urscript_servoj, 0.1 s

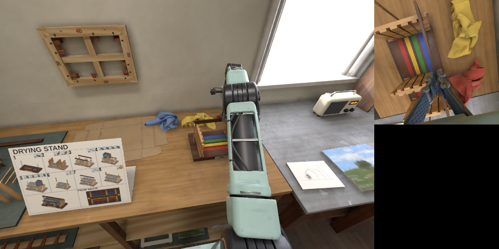R joints 12 66 -13 41 12 74 69, 689 -197 151, 0 0 -100, 100 0 0, 5. Torso joints 452. Base. Camera 3 122 746, 74 -11 -67, -15 -99 0
servoj([0.2152, 1.1463, -0.2221, 0.7170, 0.2133, 1.2906, 1.2055])
rq_move(246)
set_torso([0.452])
set_base([0.000, 0.000, 0.0000])

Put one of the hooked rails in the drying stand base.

servoj([0.2157, 1.1517, -0.2201, 0.7197, 0.2125, 1.2826, 1.1966])
rq_move(255)
set_base([0.000, 0.000, 0.0001])
